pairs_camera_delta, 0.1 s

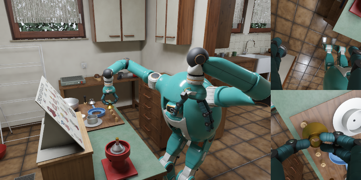R -189 107 1332, 1 95 31, -100 4 -8, 16, tips 0 -19 129, 12 14 131, -12 15 131. L 214 112 688, 1 95 33, -68 -23 70, 126, tips 0 75 145, 12 -74 147, -12 -74 147. Base. Camera 685, -1 -95 -32

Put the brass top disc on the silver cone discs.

R: position x=+12 y=+3 z=-64 rotation rx=-0.2 ry=-2.3 rz=-1.0 grip=-15 thumb thumb_x=+0 thumb_y=+8 thumb_z=-3 index index_x=+0 index_y=-6 index_z=-4 middle middle_x=+0 middle_y=-8 middle_z=-4 | L: position x=+0 y=+0 z=+0
